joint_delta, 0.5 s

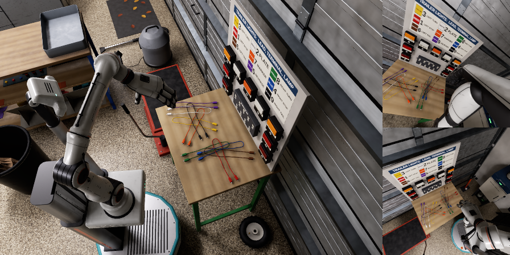R joints -67 -15 85 -71 113 23, 321 315 574, 0 0 -100, 100 0 0, 136, tips 21 -15 175, 30 148 177, 6 149 178, -18 150 173, -40 147 146. Torso joints 578. Base. Camera 501 -469 1564, -2 53 -85, 100 -5 -5

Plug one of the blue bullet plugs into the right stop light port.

R499501499497503498500 B471626499
